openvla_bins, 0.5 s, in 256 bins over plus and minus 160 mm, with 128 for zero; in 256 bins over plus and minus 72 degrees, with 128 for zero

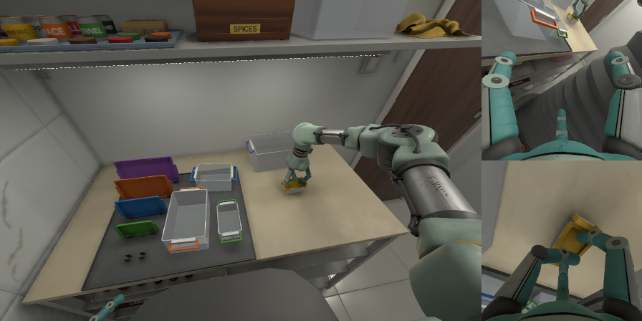R 231 83 784, 0 74 67, 24 65 -72, 43, tips 0 21 119, 27 20 143, -27 20 143. L -242 368 379, 69 -19 70, 44 -66 -61, 142, tips 0 82 147, 71 -41 147, -71 -41 147. Base. Camera 639, 0 -74 -67

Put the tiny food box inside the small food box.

128 81 85 128 128 128 130 128 128 128 128 128 128 128 128 128 128 128 128 128 128 128 255 128 128 128 128 128 128 128 128 128 128 128 128
